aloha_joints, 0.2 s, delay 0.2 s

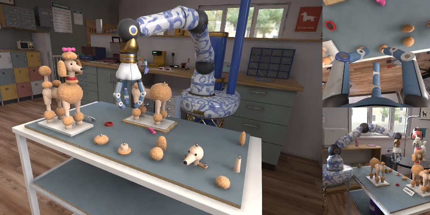R joints -7 49 -37 66 29 73 -78, 624 -126 175, 0 0 -100, 65 76 0, 40, tips 0 -28 147, 25 14 147, -24 14 147. Torso joints 511. Base. Camera 1176 278 385, -85 -42 -31, -45 89 5
[-0.120, 0.861, -0.653, 1.156, 0.505, 1.276, -1.357, 0.28, 0.000, -0.028, 0.147, 0.025, 0.014, 0.147, -0.024, 0.014, 0.147, 0.511, 0.000, 0.000, 0.000]

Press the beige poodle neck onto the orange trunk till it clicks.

[-0.062, 1.105, -0.560, 0.861, 0.522, 1.269, -1.372, 0.29, 0.000, -0.029, 0.147, 0.025, 0.014, 0.147, -0.024, 0.014, 0.147, 0.512, 0.000, 0.000, 0.000]
